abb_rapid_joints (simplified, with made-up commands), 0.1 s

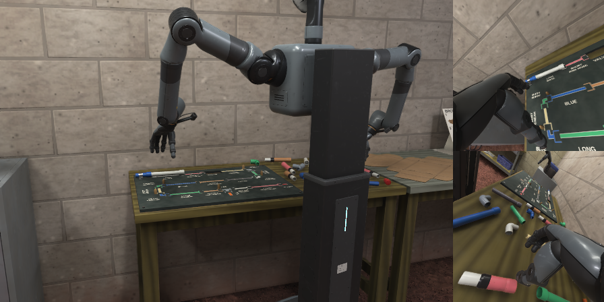R joints -39 102 -32 95 -4 43 33, 241 -478 79, -1 1 -100, 38 93 1, 54, tips 17 11 123, 27 82 125, 6 82 125, -13 41 66. L joints 20 121 -78 122 -31 -11 138, 386 451 181, 0 1 -100, -99 -13 0, 96, tips 17 13 122, 29 -106 123, 6 -107 125, -18 -107 121. Torso joints 780. Base. Camera -1072 947 543, 86 -46 -23, -47 -88 0
T_ROB_R: MoveAbsJ [-39.5,102.0,-31.7,95.2,-3.7,43.0,33.1], v10, fine, tool0;
T_ROB_R: g_MoveTo 54.0;
T_ROB_R: Set_thumb [16.9,11.2,123.3];
T_ROB_R: Set_index [26.7,81.8,124.7];
T_ROB_R: Set_middle [5.6,81.6,124.5];
T_ROB_R: Set_ring [-13.1,40.6,66.4];
T_ROB_L: MoveAbsJ [20.3,120.5,-78.2,121.6,-30.6,-11.5,138.3], v10, fine, tool0;
T_ROB_L: g_MoveTo 96.0;
T_ROB_L: Set_thumb [16.9,12.7,122.0];
T_ROB_L: Set_index [29.1,-106.0,123.5];
T_ROB_L: Set_middle [5.6,-106.9,124.6];
T_ROB_L: Set_ring [-18.0,-107.0,121.0];
Set_torso [780.5];
Set_base [0.0,0.0,0.0];

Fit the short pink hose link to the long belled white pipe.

T_ROB_R: MoveAbsJ [-39.5,102.0,-33.3,91.1,-8.2,49.6,27.5], v200, fine, tool0;
T_ROB_R: g_MoveTo 53.8;
T_ROB_R: Set_thumb [17.2,11.5,123.1];
T_ROB_R: Set_index [26.5,81.9,124.7];
T_ROB_R: Set_middle [5.6,82.3,124.2];
T_ROB_R: Set_ring [-13.3,40.6,66.5];
T_ROB_L: MoveAbsJ [20.3,120.6,-78.3,121.6,-30.8,-11.5,138.4], v10, fine, tool0;
Set_base [0.1,0.0,0.0];
